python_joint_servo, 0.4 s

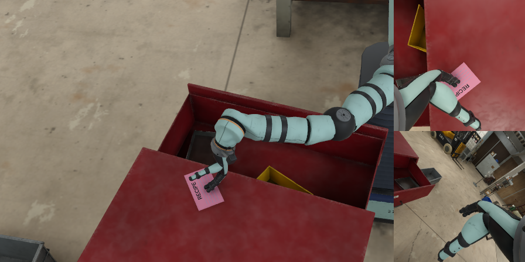R joints 163 47 -84 94 -108 116 -137, 405 20 486, 0 0 -100, 100 0 0, 81, tips 13 -10 103, 18 89 104, 3 90 105. L joints 84 81 -46 48 99 -95 -126, 635 667 255, 69 58 -42, 33 27 91, 81, tips 13 11 103, 18 -85 105, 3 -85 106. Torso joints 126. Camera 329 1384 1471, 23 -58 -78, -97 -22 -12
right.servo_j([2.847, 0.824, -1.464, 1.640, -1.877, 2.022, -2.392])
right.gripper.move(0.081)
right.move_thumb(0.013, -0.010, 0.103)
right.move_index(0.018, 0.089, 0.104)
right.move_middle(0.003, 0.090, 0.105)
left.servo_j([1.457, 1.420, -0.804, 0.830, 1.734, -1.658, -2.198])
left.gripper.move(0.081)
left.move_thumb(0.013, 0.011, 0.103)
left.move_index(0.018, -0.085, 0.105)
left.move_middle(0.003, -0.085, 0.106)
torso.move(0.126)

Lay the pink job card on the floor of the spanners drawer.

right.servo_j([2.848, 0.823, -1.464, 1.637, -1.877, 2.023, -2.394])
left.servo_j([1.260, 1.665, -0.786, 1.311, 1.865, -1.636, -1.929])
left.move_index(0.018, -0.092, 0.102)
left.move_middle(0.003, -0.093, 0.104)
